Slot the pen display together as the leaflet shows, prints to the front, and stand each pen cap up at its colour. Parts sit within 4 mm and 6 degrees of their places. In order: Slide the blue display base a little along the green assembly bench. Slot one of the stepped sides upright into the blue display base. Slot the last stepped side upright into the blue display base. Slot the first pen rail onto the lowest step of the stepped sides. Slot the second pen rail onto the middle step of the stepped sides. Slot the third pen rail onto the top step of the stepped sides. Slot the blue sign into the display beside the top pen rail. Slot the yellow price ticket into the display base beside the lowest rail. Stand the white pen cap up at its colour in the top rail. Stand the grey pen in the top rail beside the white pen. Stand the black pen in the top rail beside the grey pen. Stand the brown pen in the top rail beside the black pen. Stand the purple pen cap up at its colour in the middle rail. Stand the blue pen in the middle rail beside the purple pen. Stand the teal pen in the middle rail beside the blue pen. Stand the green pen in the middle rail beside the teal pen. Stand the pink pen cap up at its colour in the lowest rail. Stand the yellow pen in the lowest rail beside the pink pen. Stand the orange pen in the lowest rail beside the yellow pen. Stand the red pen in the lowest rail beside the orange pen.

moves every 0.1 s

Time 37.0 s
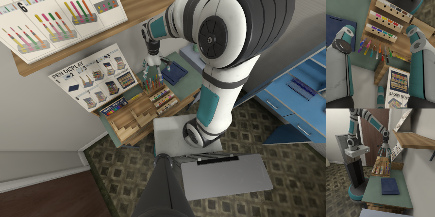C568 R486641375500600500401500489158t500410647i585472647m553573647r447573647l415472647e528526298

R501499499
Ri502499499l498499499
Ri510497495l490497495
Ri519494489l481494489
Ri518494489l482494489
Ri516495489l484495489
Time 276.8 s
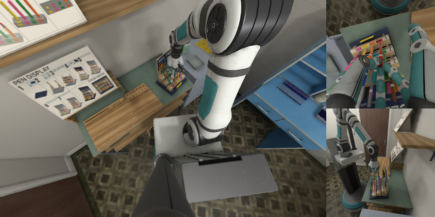C568 R517656384501600500413500549006t500489646i589471645m507509646r494508647l411471645e534528307

hold
hold
hold
R501501501
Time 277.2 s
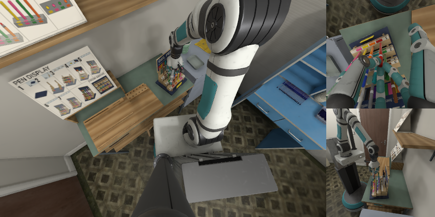C568 R517656385501600500413500550006t500489646i589471645m507509646r494508647l411471645e534529308

R500503503
R500503502
R501502500
R501503499
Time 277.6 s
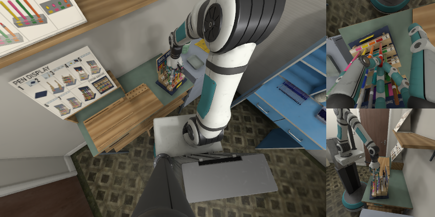C568 R517658386501600500413500549006t500489646i589471645m507509646r494508647l411471645e534529309

R501504499
hold
hold
hold
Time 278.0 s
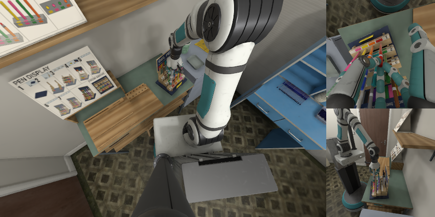C568 R517659386501600500413500549006t500489646i589471645m507509646r494508647l411471645e534530310

R503501496502500501500
R504504494503500501500
R504506495
R502507498501500499500
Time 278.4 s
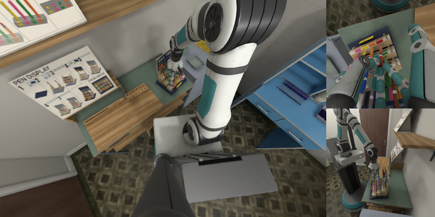C568 R518661385500600503413499549006t500489646i589471645m507509646r494508647l411471645e534529310

R501506499501500498500
R500504499500500498500
R501502499
hold
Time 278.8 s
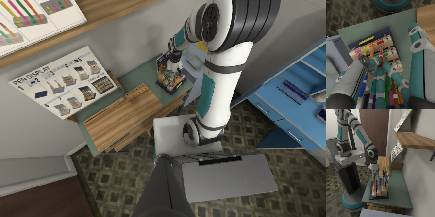C568 R517663385502600503413500550006t500489646i589471645m507509646r494508647l411471645e533530311

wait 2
Rt500504498m498497498r503497498
Rt500501500m500499500r500499500
Rt500499500m500501500r500501500
Rm501501500r499501500
Rt500499499
Rt500499500m501501500r499501500
Rt500497500m501503500r498502500
Rm501502500
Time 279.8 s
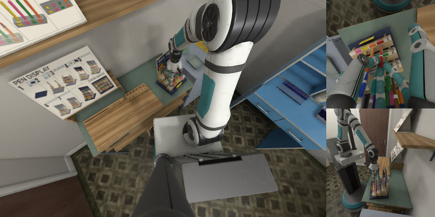C568 R517663385502600503413500549012t500486646i589471645m508511647r492511647l411471645e533530311

Rt500499500i509497495r498503500l491497495
Ri513496492r499502499l487496492
R501498499t500499500i516495490l487496492
R501496499t500499500i513496491l487496491
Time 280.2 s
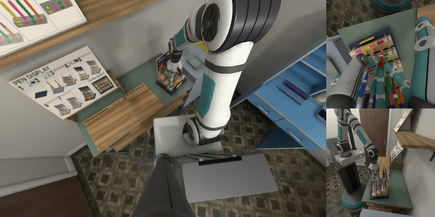C568 R517663385502600503413500549015t500485646i602467638m509512647r490512646l399467638e533530311

R501491499i510496492l490497492
R501486499i508497493r501500500l491497493
R505482496i506498495l494498495
R514478490
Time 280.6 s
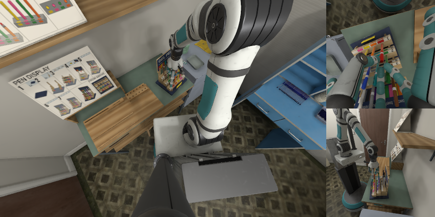C568 R519657384502600503413500549015t500484646i612464630m509512647r491513646l388464630e534528307

R528478486501500501500
R544481484501500503500l499500499
R552487485500500505500
R551494488500500504500
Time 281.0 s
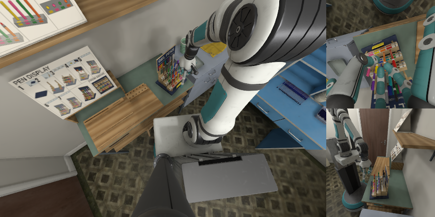C568 R537650378497600504413495549015t500484646i613463629m509512647r491513646l388464629e540524296

R541500491501500503500
R528503494
R516503497500500500500
R506502498
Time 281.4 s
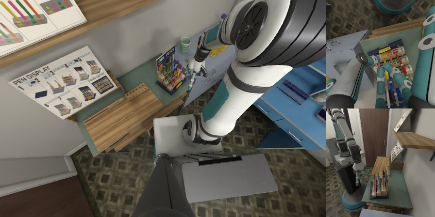C568 R547651376494600505413493549015t500484646i613463629m509512647r491513646l387464629e544524294

hold
hold
hold
hold
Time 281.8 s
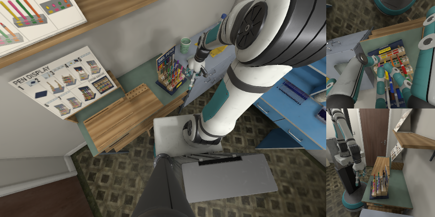C568 R547651376495600505413493549015t500484646i613463629m509512647r491513646l387464629e544524294

hold
hold
hold
hold
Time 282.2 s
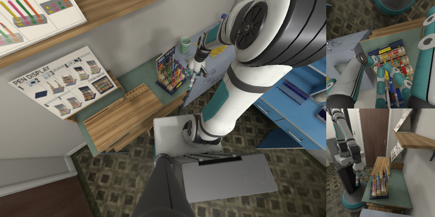C568 R547651376495600505413493549015t500484646i613463629m509512647r491513646l387464629e544524294

hold
hold
hold
hold
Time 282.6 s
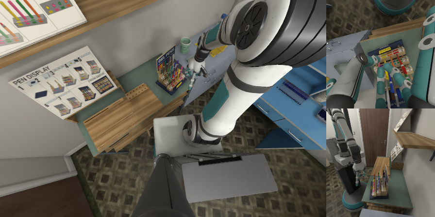C568 R547651376495600505413493549015t500484646i613463629m509512647r491513646l387464629e544524294

done
